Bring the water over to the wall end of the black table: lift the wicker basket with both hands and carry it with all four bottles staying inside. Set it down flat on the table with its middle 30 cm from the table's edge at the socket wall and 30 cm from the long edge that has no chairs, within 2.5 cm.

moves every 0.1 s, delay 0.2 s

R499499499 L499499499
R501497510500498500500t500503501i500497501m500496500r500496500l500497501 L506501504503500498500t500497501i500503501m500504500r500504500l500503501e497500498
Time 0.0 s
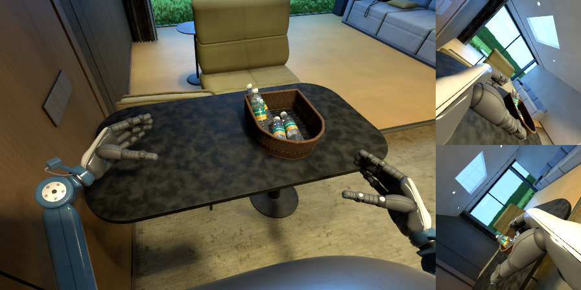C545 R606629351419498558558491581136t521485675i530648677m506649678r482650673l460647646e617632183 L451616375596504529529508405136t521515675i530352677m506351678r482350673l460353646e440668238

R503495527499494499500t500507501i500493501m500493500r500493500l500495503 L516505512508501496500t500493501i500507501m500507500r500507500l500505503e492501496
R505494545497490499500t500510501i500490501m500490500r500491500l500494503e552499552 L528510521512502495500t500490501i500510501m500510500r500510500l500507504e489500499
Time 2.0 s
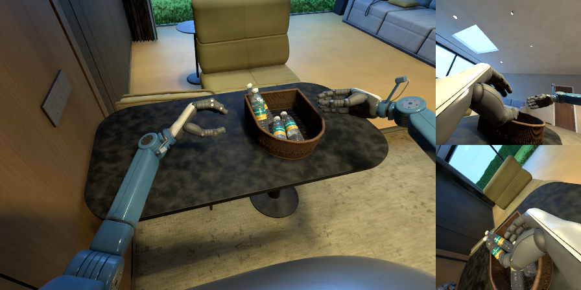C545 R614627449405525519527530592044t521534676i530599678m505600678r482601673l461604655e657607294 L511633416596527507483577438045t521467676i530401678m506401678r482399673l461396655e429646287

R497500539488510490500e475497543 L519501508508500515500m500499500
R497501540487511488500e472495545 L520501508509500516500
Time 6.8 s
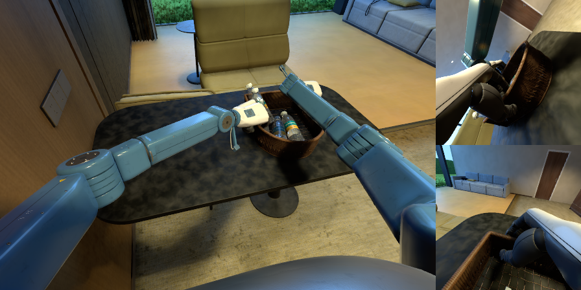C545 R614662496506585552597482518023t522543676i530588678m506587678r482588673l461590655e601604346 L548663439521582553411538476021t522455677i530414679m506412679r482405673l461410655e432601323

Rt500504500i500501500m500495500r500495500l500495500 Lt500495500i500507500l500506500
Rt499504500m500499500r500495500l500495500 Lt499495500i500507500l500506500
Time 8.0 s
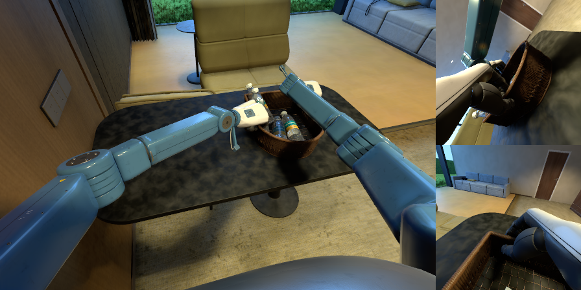C545 R614662496506585552597482518009t522557676i530588678m506585678r482583672l461584655e601604346 L548663439521583552411538476003t521440676i530420678m506412677r482406673l461418655e432601323

Rt501511496i500493498m500495498r500499500
Rt502522491i500487496m500492497r500497499l500499499
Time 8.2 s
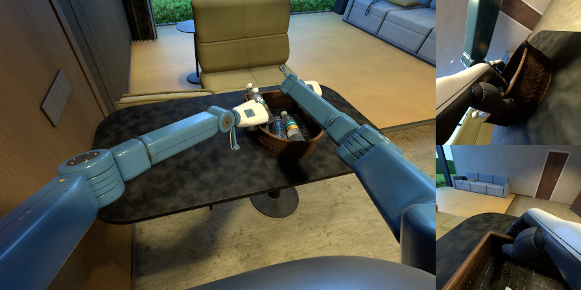C545 R614662496506585552597482518007t522559676i530588678m506585678r482584672l461584655e601604346 L548663439521583552411538476002t521440675i530420678m506413677r482406672l461418655e432601323

Rt503527487i499484494m500490496r501496499l500498499 Lr501504499
R499496498t503526488r501496499 L499496497
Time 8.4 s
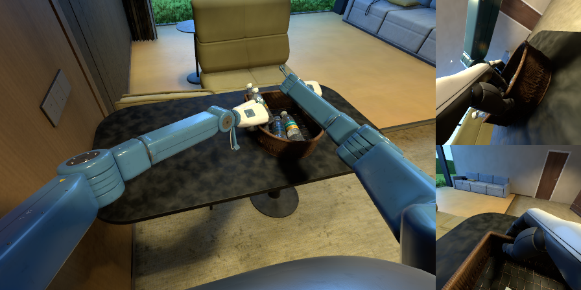C545 R614662496506585552597482518000t522563674i530585677m505583678r482583672l461583655e601604346 L548663439521583552411538476002t521440675i529420678m506413677r482406672l461418655e432601323

R499494498t503525489 L499494497501500499500
R499491498 L499491497
R499485498r500496498 L499485497
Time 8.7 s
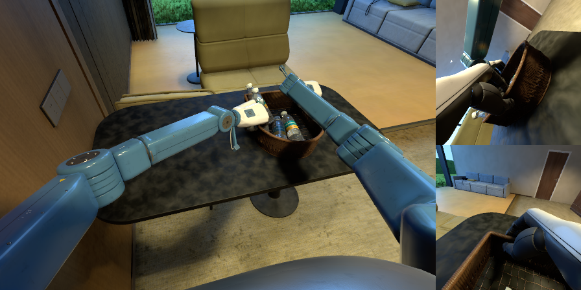C545 R614662496506585552597482519000t522563674i529585677m505583678r483582672l461583655e601604346 L548663438521583552411538476002t521440676i529420678m506413677r482406672l461418655e432601323

R499479497l501499500 L499479496
R500475496 L500473495
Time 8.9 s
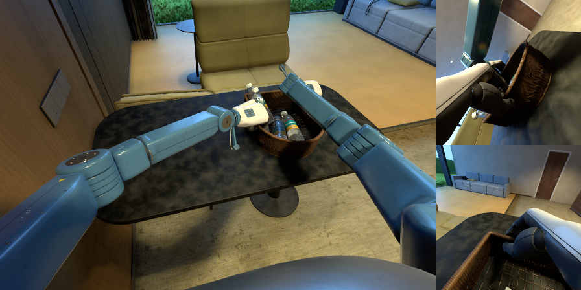C545 R614661496505585552597483519000t522563675i529585677m505583678r482582672l461583655e602604345 L548662438520583552410537476002t521441676i529421678m506414677r483407672l461418655e431601323

R500472495 L500471494
R500475496 L500471493
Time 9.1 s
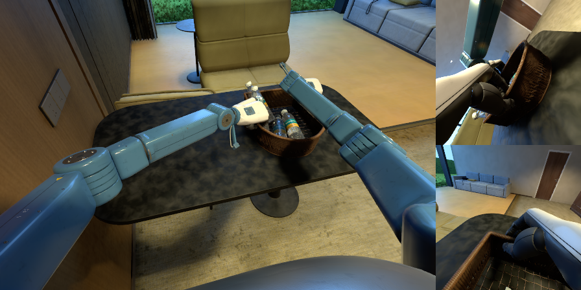C545 R614658495506585552597482519000t522563675i529585677m505583678r482582672l461583655e604603344 L548659438520583552411537476003t521441676i529421678m506414677r483408672l461418655e430599323

R500481497 L500476494
hold
